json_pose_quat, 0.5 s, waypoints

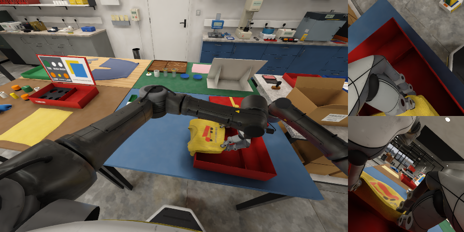R 579 -194 130, 2 55 -84, 3 84 55, 2, tips 16 36 135, 27 53 135, 5 56 137, -11 53 132. L 445 -189 130, 2 55 -84, 3 83 55, 1, tips 17 -39 135, 26 -54 136, 8 -57 136, -11 -52 131. Base. Head 9 46. Camera 136 9 626, 69 11 -72, 15 -99 0
{"right": {"position": [0.579, -0.194, 0.130], "rotation": [0.006, 0.018, 0.958, 0.286], "gripper": 0.002, "thumb": [0.016, 0.036, 0.135], "index": [0.027, 0.053, 0.135], "middle": [0.005, 0.056, 0.137], "ring": [-0.011, 0.053, 0.132]}, "left": {"position": [0.445, -0.189, 0.130], "rotation": [0.005, 0.018, 0.958, 0.287], "gripper": 0.001, "thumb": [0.017, -0.039, 0.135], "index": [0.026, -0.054, 0.136], "middle": [0.008, -0.057, 0.136], "ring": [-0.011, -0.052, 0.131]}, "base": [0.000, 0.000, 0.000], "head": [0.149, 0.799]}

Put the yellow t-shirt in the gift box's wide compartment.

{"right": {"position": [0.578, -0.234, 0.094], "rotation": [0.002, 0.020, 0.971, 0.238], "gripper": 0.000, "thumb": [0.020, 0.071, 0.120], "index": [0.020, 0.035, 0.127], "middle": [0.005, 0.043, 0.130], "ring": [-0.011, 0.052, 0.132]}, "left": {"position": [0.444, -0.231, 0.095], "rotation": [0.004, 0.018, 0.972, 0.235], "gripper": 0.000, "thumb": [0.020, -0.072, 0.120], "index": [0.020, -0.036, 0.127], "middle": [0.006, -0.047, 0.131]}, "head": [0.148, 0.799]}
